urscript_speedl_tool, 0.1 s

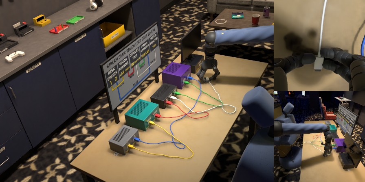R 337 1220 1794, -6 100 2, -97 -6 -23, 11, tips 0 -20 158, 15 10 160, -15 18 160. Base. Camera 2022, -7 57 82, 99 13 0

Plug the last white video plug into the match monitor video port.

speedl(in_tool([-0.005, -0.008, -0.012, 0.00, 0.00, 0.00]), a=5)
rq_move(255)
set_thumb([0.000, 0.000, 0.000])
set_index([0.000, 0.000, 0.000])
set_middle([0.000, 0.000, 0.000])
set_base([0.000, 0.000, 0.00])
